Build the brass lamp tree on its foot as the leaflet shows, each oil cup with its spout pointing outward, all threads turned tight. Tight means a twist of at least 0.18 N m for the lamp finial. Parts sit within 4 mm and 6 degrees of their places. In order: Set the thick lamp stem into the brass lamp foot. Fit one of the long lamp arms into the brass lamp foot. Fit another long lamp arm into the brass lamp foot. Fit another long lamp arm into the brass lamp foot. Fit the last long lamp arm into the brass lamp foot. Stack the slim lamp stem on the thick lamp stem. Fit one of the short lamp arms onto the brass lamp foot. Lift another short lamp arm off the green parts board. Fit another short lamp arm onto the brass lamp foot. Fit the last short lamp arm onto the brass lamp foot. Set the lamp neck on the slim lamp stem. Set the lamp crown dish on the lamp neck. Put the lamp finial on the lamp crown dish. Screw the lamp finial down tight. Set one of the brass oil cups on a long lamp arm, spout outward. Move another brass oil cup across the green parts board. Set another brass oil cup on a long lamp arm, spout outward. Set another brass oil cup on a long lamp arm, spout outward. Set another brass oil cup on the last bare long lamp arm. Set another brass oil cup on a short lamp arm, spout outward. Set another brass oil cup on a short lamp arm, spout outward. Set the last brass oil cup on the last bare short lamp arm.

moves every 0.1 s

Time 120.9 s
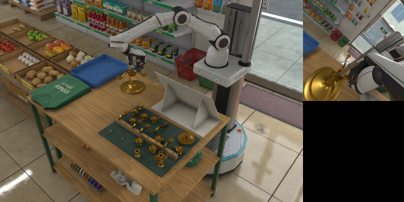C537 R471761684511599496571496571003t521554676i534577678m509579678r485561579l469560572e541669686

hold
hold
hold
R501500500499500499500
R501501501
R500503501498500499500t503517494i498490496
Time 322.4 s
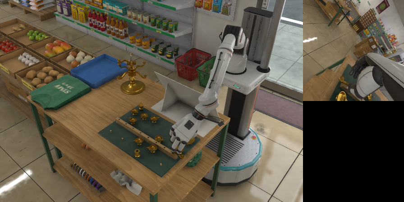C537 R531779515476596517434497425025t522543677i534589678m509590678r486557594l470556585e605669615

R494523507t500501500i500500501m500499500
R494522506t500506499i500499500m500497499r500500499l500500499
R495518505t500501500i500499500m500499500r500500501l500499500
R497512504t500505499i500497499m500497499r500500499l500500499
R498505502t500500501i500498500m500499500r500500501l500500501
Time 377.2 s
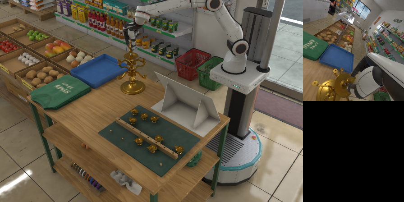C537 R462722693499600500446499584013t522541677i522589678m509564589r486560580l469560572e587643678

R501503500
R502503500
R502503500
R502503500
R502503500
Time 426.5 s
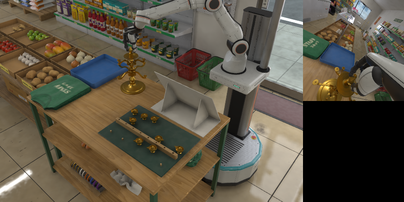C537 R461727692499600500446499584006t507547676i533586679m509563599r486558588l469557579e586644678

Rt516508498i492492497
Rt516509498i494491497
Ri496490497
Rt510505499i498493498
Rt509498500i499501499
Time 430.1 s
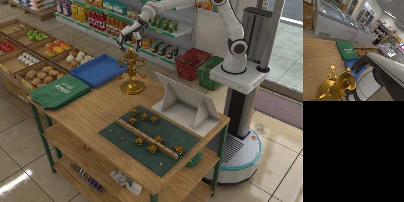C537 R462727692501600501400501502068t522523677i534613678m509611678r486557594l470555584e595638686

R501498501499476500500t500509500i500488500m500488500
R501499501499476500500t500509500i500487500m500488500
R501499500498475501500t500509500i500494500m500495500
R502499500498473500500t500502500i500494500m500496500
R502500500499470500500t500503500
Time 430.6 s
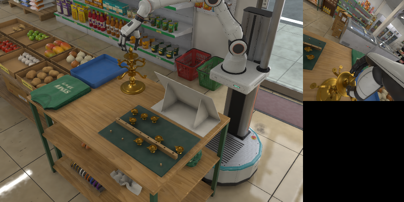C537 R462727692501600502411502454044t522533677i534599678m509598678r486557594l470555584e590642691

R501500500499475500500t500500499i500498500m500499500
R501499501498488500500t500506499i500497499m500497499r499500498l501501499
Rt500499500i500499500m500501500r499500500l501500500
Rt500503500i500497500m500498500r500500499
Rt500507499i499496499m500497499r500501496l500501497
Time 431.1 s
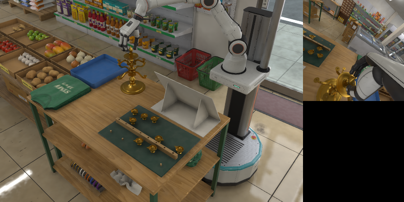C537 R462727692501600500420501440038t522536676i534595678m509596678r486557593l470555584e585645694

Rt500500501i499500500m500500501r500500501l500500501
Ri500502500
Rt500496501m500502501r500500503l500500502
Rt500499500r500500501
Ri500501500
Rl501500500
R501499499
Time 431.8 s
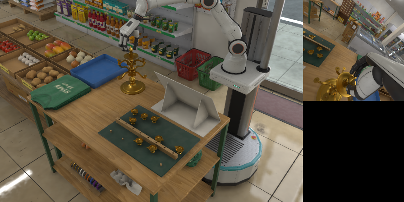C537 R462727693501600500420501440039t521536677i533597678m509597678r486557594l470556584e585645694

R501500499501499500500
Rt500505500i500496500m500495500
hold
Rt500505500i500496500m500495500
Rt500505500i500495500m500495500
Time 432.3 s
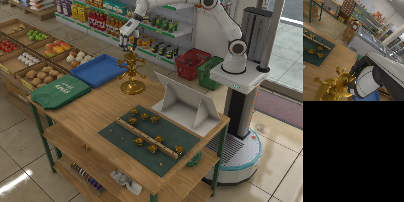C537 R462727692501600501420501439029t522541677i533592678m509591678r486557594l470556584e585646694

Rt499500500m500495500
Rt500499500i500495500m500495500
Ri500495500m500499500
Rt500502499i500499500m500498499
R502499499t501511498i500497499m500495498r500500498l500500499
Rt501519495i499494497m499491496r500500496l500500496
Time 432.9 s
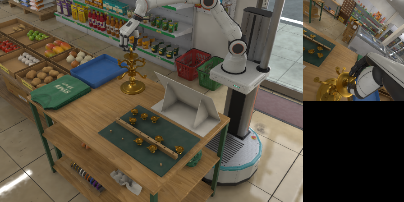C537 R462728692501600501420501439025t521541677i534588678m509588678r486557594l470556584e585646694

Rt501519495i499493497r500500496l501500496
Rt501519495i499492498m499490496r500500496l501501496
Rt502518495r500500496l501501496
Rr500500496
Rr500501496l500501497
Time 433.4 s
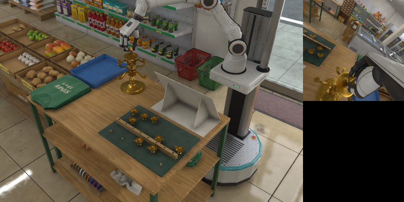C537 R462728692501600501420501439023t521543677i534587678m508587678r486557587l470557578e585646694

Rm500491497r500501496l500501497
R501498500500503500500
R501498500500510500500r500501496l500501497
R501498499500515500500
R501498499500516500500t503519495m500490496r499501497l500501498
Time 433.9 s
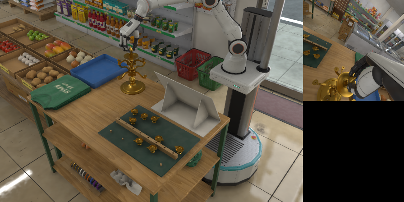C537 R462728692502600500413502450022t519543676i534586678m509587678r486558581l469559573e587644693

R501498500500516501500t505520495r499502498
R501498500501516501500t507522494i498493497m499488495
R501498500501517501500t508525493i497492497m499487495r500502499
R501498500501517500500t509525492i497491497m499486494
R501498500501514500500t510525492
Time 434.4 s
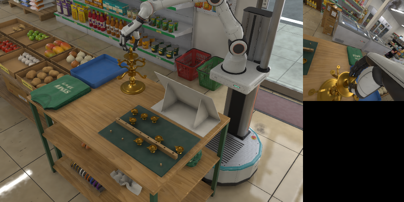C537 R462727692501600500402501479021t516544676i534586677m509588678r486560580l469559572e593640689

R501498500501510500500
R501498501501507500500
R501498501501506501500t512525493
R501499500500499500500
hold
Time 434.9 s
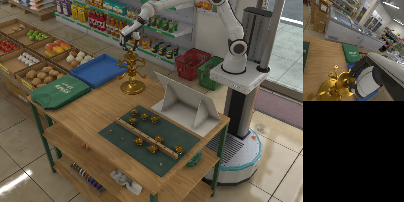C537 R462727692501600500401501488021t517544676i534586678m509587678r486561580l469559572e594639688

hold
hold
Rt512525492i498490496
R501499500500500500500
R501499500500495500500
R501498499500491501500
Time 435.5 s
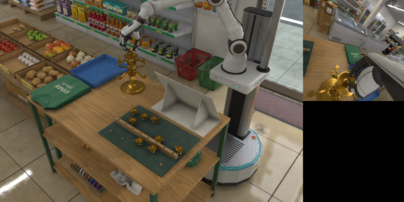C537 R462728692502600501402502481022t519544676i534586677m509587678r486561580l469559572e593640689

R501498499500494501500
hold
hold
R501499499499506500500
R501499499499510500500
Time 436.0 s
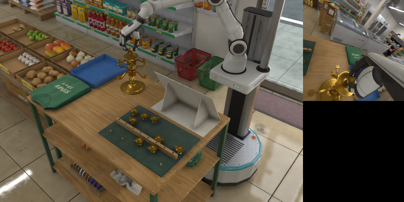C537 R462728692502600500402501482021t520544676i534586677m509587678r486561580l469559572e593640689

R501499499500512500500
R501499499500513500500t512525492
R502499499500513500500
R501499499500512500500
R501499499501510500500
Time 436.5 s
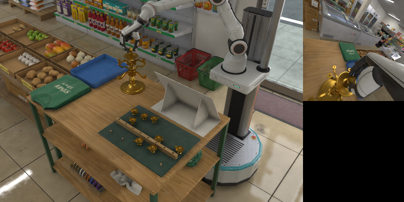C537 R462728692502600499400502502021t519544676i534586677m509587678r486561580l469559572e595639687

R502499499501507500500
R501499500500497500500t514525492i497489497m499486494
hold
hold
hold
hold
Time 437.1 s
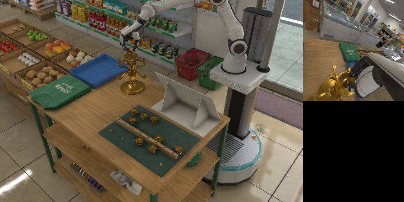C537 R462727692502600500400502499021t520544676i534586678m509587678r486561580l469559572e595639687

R501499500500495500500
R501499500500488500500
R501499499499486501500
R501499499499488501500
R501499498500493500500
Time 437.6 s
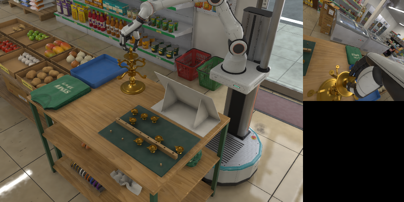C537 R462728693501600500402501478021t525543677i534587678m508585678r486561580l469559572e593640690

hold
Rt505526492m500490495
R502499498
R501499499500500500500
hold
R501499499
Rt504525492
R501499500500500500500
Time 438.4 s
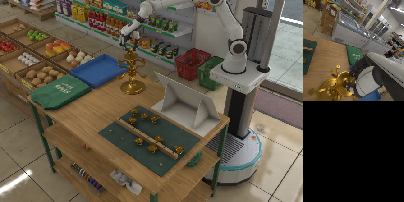C537 R462728693502600500403502477021t525543677i533587678m508585678r486561580l469559572e592640690

hold
Rt502525492
R501499499
Rt502524493
Rt501512497i499494498m500495498
Rt501500500i500501500m500501500
Rt500499500
Rt500499500i500502500m500502500
Rt500499500i500502500m500502500
Rt500497500i500503500m500503500
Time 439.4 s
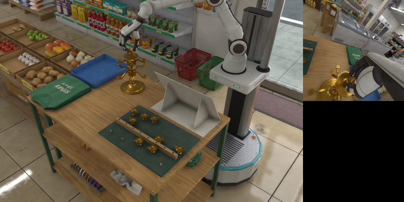C537 R462728693502600500403502477027t525540677i534590678m508588678r486561580l469559572e592640690

Rt499491500i500509500m500511500r501497504l499500504
Rt497490499i500509500m500511500r501497509l499499505
Rt497495500r500497509l501497508
Rt498500500r499499504l501498505
Rt499502500r499500503
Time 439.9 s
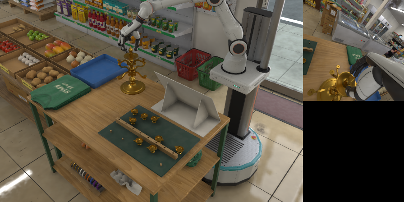C537 R462728693502600500403502477046t522532677i534599678m508599678r486557589l469556580e592640690

Rr500500503l501500502
R502491499500501500500r500500503l501500502
R503479498r500500503l501500502
R503470496499501501500r500500503l500500502
R504468492i500501500m501501500l500499502
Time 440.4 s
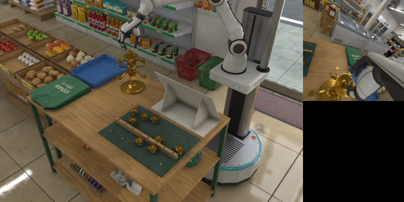C537 R462720692501600499402501478045t522533677i534599678m508599678r486557593l470557583e594639689

R506476485500501500500t499494500i500506500m501506500
R509490475500502500500t499493500i500507500m500507500
R513505464500505500500
R516514454499508500500l501500500
R518519450499510500500
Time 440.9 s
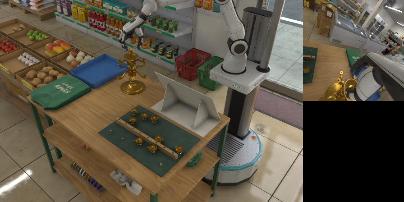C537 R467717676501600498401501486058t521527677i534606678m509606678r486557594l470556584e601635684

R518520450499512500500
R517518453499514500500
R516518454498514500500
R517519453498514500500
R517519452499515500500
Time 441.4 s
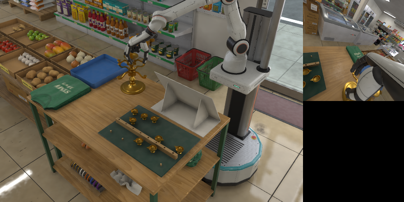C537 R475728650500600496401500511059t521526677i534607678m509606678r486557594l470556584e606634676

R517519452499516501500
R518521448499516501500
R519522446499517500500
R519522445498517500500
R519522445498517501500
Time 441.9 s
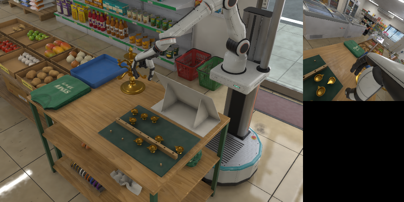C537 R484739621496600494409499542059t521526677i534607678m509606678r486557594l470556584e603637663

R519522446499517501500
R519522445499517501500
R519522445499516500500
R519523445499517500500
R519523445499517501500
